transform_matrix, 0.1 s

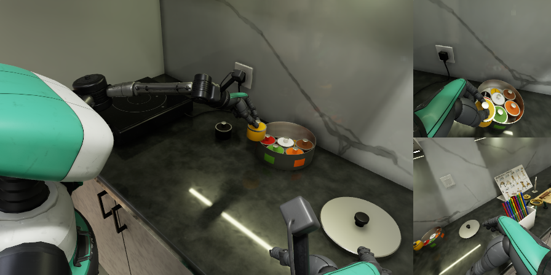R 454 -220 1170, 22 77 -59, 95 -31 -5, 96, tips 15 -12 123, 21 106 124, 4 106 125, -13 107 122, -28 104 102. L 628 333 1015, 53 -39 -75, -59 -81 0, 3, tips 15 -33 124, 16 -58 126, 7 -44 65, -10 -42 58, -22 -41 52. Base. Camera 223 -430 1552, 25 78 -58, 95 -30 1
right matrix: 0.219 0.950 0.223 0.454 0.554 -0.309 0.773 -0.220 0.803 -0.046 -0.594 1.170; gripper: 0.096; thumb: 0.015 -0.012 0.123; index: 0.021 0.106 0.124; middle: 0.004 0.106 0.125; ring: -0.013 0.107 0.122; little: -0.028 0.104 0.102
left matrix: 0.608 -0.592 0.530 0.628 -0.443 -0.806 -0.393 0.333 0.659 0.004 -0.752 1.015; gripper: 0.003; thumb: 0.015 -0.033 0.124; index: 0.016 -0.058 0.126; middle: 0.007 -0.044 0.065; ring: -0.010 -0.042 0.058; little: -0.022 -0.041 0.052
base: 0.000 0.000 0.000

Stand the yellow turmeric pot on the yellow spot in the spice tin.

right matrix: 0.219 0.950 0.222 0.454 0.553 -0.308 0.774 -0.220 0.804 -0.046 -0.593 1.170
left matrix: 0.675 -0.443 0.590 0.687 -0.331 -0.897 -0.295 0.339 0.659 0.004 -0.752 1.013; gripper: 0.000; thumb: 0.017 -0.041 0.122; index: 0.017 -0.050 0.124; middle: 0.006 -0.044 0.064; ring: -0.011 -0.042 0.058; little: -0.022 -0.042 0.052
